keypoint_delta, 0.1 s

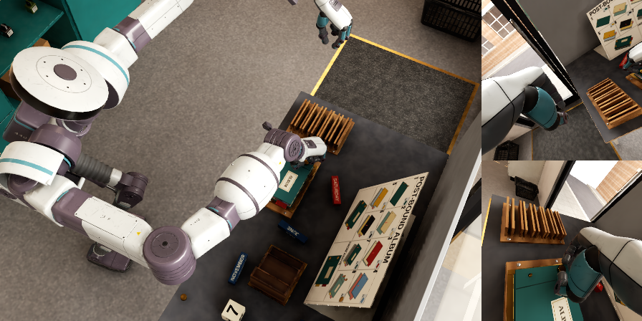R 195 1465 802, 0 100 -2, 91 1 41, 9, tips 24 37 133, 26 79 135, 9 54 92. L 270 1249 1128, -1 100 -1, -87 0 49, 2, tips 21 -41 153, 24 -74 155, 9 -54 92. Base. Camera 2372, -1 87 49, 100 1 0

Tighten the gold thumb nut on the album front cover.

R501500498508501500492501509t500500500i500500500m500500500 L500500500496500503504500498t500501501i500500500m500500500
